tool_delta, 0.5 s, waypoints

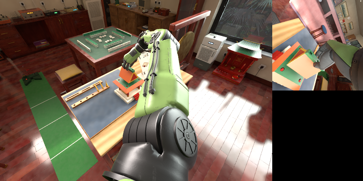R -53 468 668, -29 91 30, -72 0 -69, 14, tips 16 31 125, 24 60 126, 6 60 125, -10 43 56. Base. Head -70 46. Camera 729, 0 72 69, 100 0 0

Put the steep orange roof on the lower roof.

R507500511500497501486t501512497i499494498m500494498r500500500 E500500
